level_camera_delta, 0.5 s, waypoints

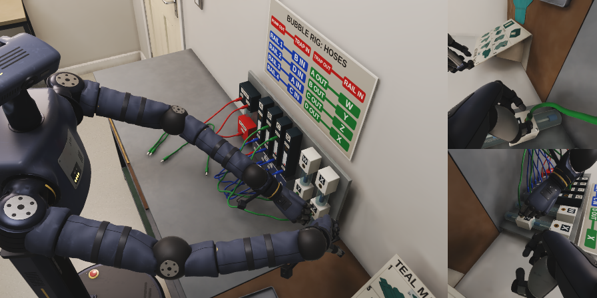R 307 934 566, 76 64 3, -25 26 93, 12, tips 18 28 107, 18 66 107, 7 44 74, -10 40 66, -22 39 60. L 257 1037 736, 66 68 31, -43 0 90, 10, tips 16 -29 124, 16 -65 125, 7 -44 69, -10 -41 60, -22 -40 55. Base. Camera 1157, 0 71 71, 100 0 0

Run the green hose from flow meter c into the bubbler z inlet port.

R500500500500500500499t500501499i500500500m500500499r500500500l500500500 L497494499500500500499t501500500i500500500m499500506r500500505l500501504 B500500500
